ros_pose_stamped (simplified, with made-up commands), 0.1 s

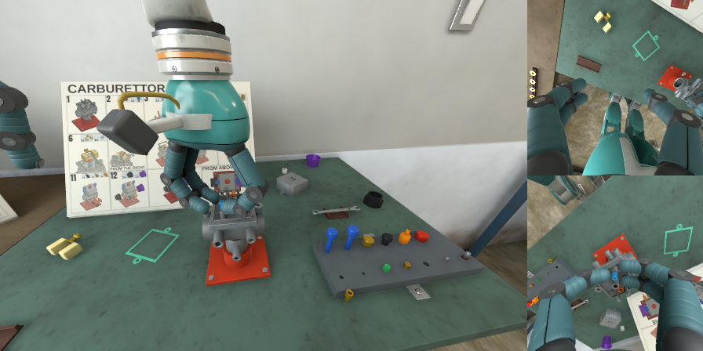R 381 16 135, 0 0 -100, 50 86 0, 12, tips 0 -15 130, 12 14 130, -12 14 131. L 370 235 220, 1 0 -100, 34 -94 0, 80, tips 0 49 146, 12 -48 146, -12 -48 146. Base. Head -9 29. Camera 198 -14 282, 87 -13 -48, -15 -99 0
right_pose: {position: {x: 0.3809, y: 0.0164, z: 0.1353}, orientation: {x: -0.261, y: -0.965, z: -0.001, w: 0.001}}
right_gripper: {position: 0.0124}
right_thumb: {thumb_x: 0.0000, thumb_y: -0.0153, thumb_z: 0.1295}
right_index: {index_x: 0.0115, index_y: 0.0140, index_z: 0.1301}
right_middle: {middle_x: -0.0115, middle_y: 0.0144, middle_z: 0.1307}
left_pose: {position: {x: 0.3696, y: 0.2352, z: 0.2197}, orientation: {x: 0.985, y: 0.174, z: 0.003, w: 0.002}}
left_gripper: {position: 0.0800}
left_thumb: {thumb_x: 0.0000, thumb_y: 0.0491, thumb_z: 0.1457}
left_index: {index_x: 0.0115, index_y: -0.0480, index_z: 0.1465}
left_middle: {middle_x: -0.0115, middle_y: -0.0480, middle_z: 0.1465}
base: {forward: 0.0000, left: 0.0000, turn_left: 0.000}
head: {pan: -0.150, tilt: 0.500}

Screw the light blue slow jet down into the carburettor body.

right_pose: {position: {x: 0.3812, y: 0.0163, z: 0.1353}, orientation: {x: -0.263, y: -0.965, z: -0.001, w: 0.002}}
right_gripper: {position: 0.0052}
right_thumb: {thumb_x: 0.0000, thumb_y: -0.0103, thumb_z: 0.1295}
right_index: {index_x: 0.0115, index_y: 0.0100, index_z: 0.1311}
right_middle: {middle_x: -0.0115, middle_y: 0.0094, middle_z: 0.1308}
left_gripper: {position: 0.0806}
left_thumb: {thumb_x: 0.0000, thumb_y: 0.0494, thumb_z: 0.1457}
left_index: {index_x: 0.0115, index_y: -0.0477, index_z: 0.1463}
left_middle: {middle_x: -0.0115, middle_y: -0.0477, middle_z: 0.1463}
base: {forward: -0.0001, left: 0.0000, turn_left: 0.000}
head: {pan: -0.147, tilt: 0.499}
